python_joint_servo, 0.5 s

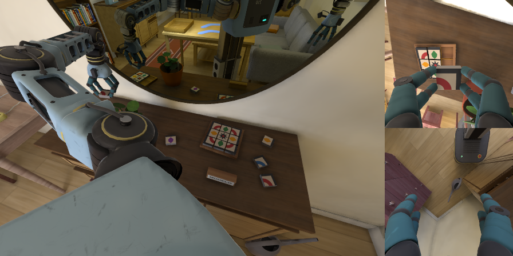R joints -12 113 18 127 -68 81 132, 364 -302 231, 0 0 -100, 0 100 0, 112, tips 19 -66 131, 19 66 131, -19 66 131, -19 -66 131. L joints 71 121 -87 63 -83 87 -91, 63 761 170, -16 1 -99, 82 -55 -14, 42, tips 19 29 131, 19 -29 131, -19 -29 131, -19 29 131. Torso joints 803. Base. Head 58 50. Camera 92 67 589, 34 54 -77, 85 -53 0
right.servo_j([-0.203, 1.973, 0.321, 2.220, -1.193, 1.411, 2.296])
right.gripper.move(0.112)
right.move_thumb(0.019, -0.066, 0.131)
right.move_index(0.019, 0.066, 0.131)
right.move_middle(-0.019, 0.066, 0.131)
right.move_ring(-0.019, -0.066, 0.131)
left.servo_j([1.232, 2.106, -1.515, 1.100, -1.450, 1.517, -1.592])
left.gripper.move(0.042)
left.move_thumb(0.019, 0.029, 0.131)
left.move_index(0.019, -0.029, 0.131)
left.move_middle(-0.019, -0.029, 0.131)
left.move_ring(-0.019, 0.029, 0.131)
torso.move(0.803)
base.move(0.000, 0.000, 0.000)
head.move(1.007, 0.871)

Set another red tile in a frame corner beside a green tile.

right.servo_j([-0.203, 1.973, 0.319, 2.220, -1.195, 1.411, 2.295])
left.servo_j([1.394, 1.913, -2.010, 0.833, -1.278, 1.217, -1.699])
left.gripper.move(0.027)
left.move_thumb(0.019, 0.018, 0.128)
left.move_index(0.019, -0.012, 0.126)
left.move_middle(-0.019, -0.013, 0.127)
left.move_ring(-0.019, 0.013, 0.127)
head.move(1.004, 0.871)
